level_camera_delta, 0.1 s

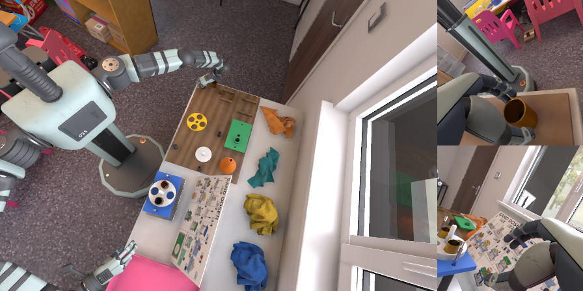R -255 823 -97, 27 75 60, 82 -51 27, 50, tips 13 8 105, 20 71 105, 5 71 105, -8 34 55. L 3 1047 805, -9 97 21, 93 0 38, 48, tips 12 -9 105, 20 -69 105, 6 -69 105, -8 -34 55. Base. Camera 1829, 9 93 35, 100 -10 0

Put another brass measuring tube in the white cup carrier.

R500500500500500500501t500500500i500500500m500500500r500500500 L500500500500500500491t500496500i500505500m500505500r500500500 B500500500
